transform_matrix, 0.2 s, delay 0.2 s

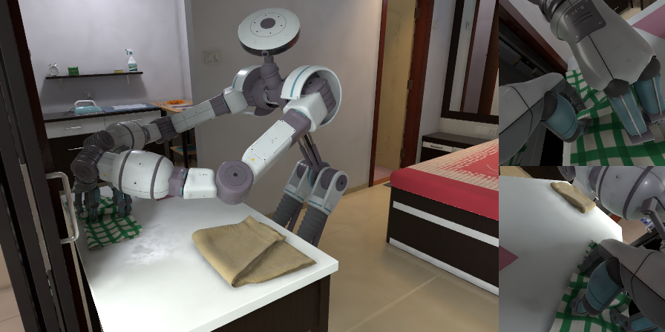R 769 -64 881, 4 1 -100, -7 100 1, 65, tips 21 15 153, 30 101 154, 6 100 154. L 876 -56 878, 5 1 -100, -21 98 -1, 18, tips 23 -43 149, 30 -79 152, 6 -85 153. Base. Camera 997 1179 1394, -51 -80 -30, -84 55 -3
right matrix: -0.997 -0.065 0.039 0.769 -0.065 0.998 0.010 -0.064 -0.039 0.008 -0.999 0.881; gripper: 0.065; thumb: 0.021 0.015 0.153; index: 0.030 0.101 0.154; middle: 0.006 0.100 0.154
left matrix: -0.977 -0.207 0.052 0.876 -0.207 0.978 0.006 -0.056 -0.052 -0.005 -0.999 0.878; gripper: 0.018; thumb: 0.023 -0.043 0.149; index: 0.030 -0.079 0.152; middle: 0.006 -0.085 0.153
base: 0.000 0.000 0.000

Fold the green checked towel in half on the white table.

right matrix: -0.997 -0.066 0.034 0.769 -0.066 0.998 0.013 -0.063 -0.035 0.011 -0.999 0.877; gripper: 0.022; thumb: 0.022 0.040 0.151; index: 0.030 0.082 0.153; middle: 0.006 0.085 0.153
left matrix: -0.977 -0.206 0.051 0.877 -0.206 0.978 0.008 -0.055 -0.052 -0.003 -0.999 0.874; gripper: 0.025; thumb: 0.022 -0.035 0.152; index: 0.030 -0.080 0.153; middle: 0.006 -0.080 0.154
